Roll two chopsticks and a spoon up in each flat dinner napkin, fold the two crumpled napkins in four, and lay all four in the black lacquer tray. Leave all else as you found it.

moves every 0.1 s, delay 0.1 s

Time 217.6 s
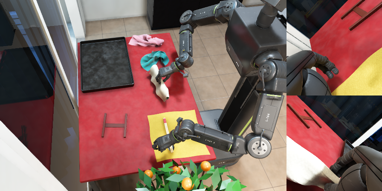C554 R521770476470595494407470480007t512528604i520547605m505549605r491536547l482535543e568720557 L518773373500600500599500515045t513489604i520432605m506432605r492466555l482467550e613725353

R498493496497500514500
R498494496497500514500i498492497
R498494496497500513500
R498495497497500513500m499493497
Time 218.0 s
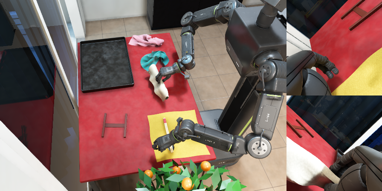C554 R520767474455589491413454482007t512528604i520547605m506549605r491536547l482535543e569723556 L518773373500600500599500515045t513489604i520432605m506432605r492466555l482467550e613725353

R498496497497500511500
R499497498498500509500e509509498
R499497499498500507500
hold
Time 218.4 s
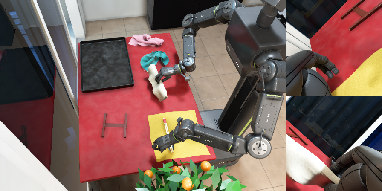C554 R519766473445583488419444483007t512528604i520547605m505549605r491536547l482535543e572725556 L518773373500600500599500515045t513489604i520432605m506432605r492466555l482467550e613725353

hold
hold
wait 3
R501500501
R501500502
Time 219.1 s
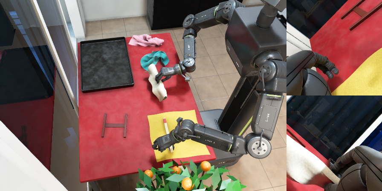C554 R518766473444582488420443483007t512528604i520547605m505549605r491536547l482535543e573726556 L518773373500600500599500515045t513489604i520432605m506432605r492466555l482467550e613725353

hold
hold
hold
hold
hold
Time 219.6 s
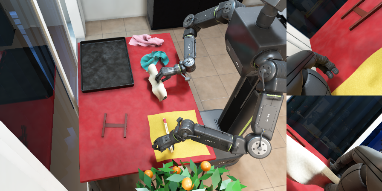C554 R518766473444582488420443483007t512528604i520547605m505549605r491536547l482535543e573726556 L518773373500600500599500515045t513489604i520432605m506432605r492466555l482467550e613725353

hold
hold
hold
hold
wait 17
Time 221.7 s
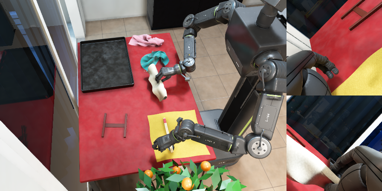C554 R518766473444582488420443483007t512528604i520547605m505549605r491536547l482535543e573726556 L518773373500600500599500515045t513489604i520432605m506432605r492466555l482467550e613725353

hold
hold
hold
hold
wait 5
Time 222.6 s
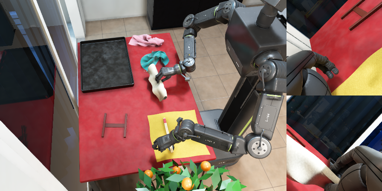C554 R518766473444582488420443483007t512528604i520547605m505549605r491536547l482535543e573726556 L518773373500600500599500515045t513489604i520432605m506432605r492466555l482467550e613725353

hold
hold
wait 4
R500499495500500501500
R499499489
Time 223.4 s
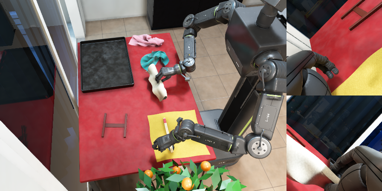C554 R518766473444582488420443483007t512528604i520547605m505549605r491536547l482535543e573726556 L518773373500600500599500515045t513489604i520432605m506432605r492466555l482467550e613725353

R498500482500500502500e502514483
R497500478500500502500e506519479
R496502476500500502500e506520476
R495502475500501502500e505519474
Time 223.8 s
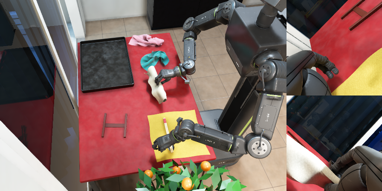C554 R517766467442581488421441483007t512528604i520547605m505549605r491536547l482535543e574731549 L518773373500600500599500515045t513489604i520432605m506432605r492466555l482467550e613725353

R494503475499501502500e505518473
R493503475499501502500
R493505476499500502500
R491505477
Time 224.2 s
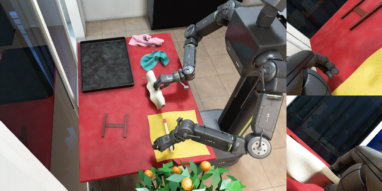C554 R514767458441580488422439485007t512528604i520547605m505549605r491536547l482535543e575736540 L518773373500600500599500515045t513489604i520432605m506432605r492466555l482467550e613725353

R490506478500500501500
R488506478500501501500
R487508480
R486509481
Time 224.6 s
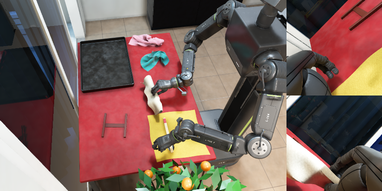C554 R510770450439579489423438485007t512528604i520547605m505549605r491536547l482535543e573739531 L518773373500600500599500515045t513489604i520432605m506432605r492466555l482467550e613725353

R485511484500501500500
R484512486
R483513488
R481512490500501500500
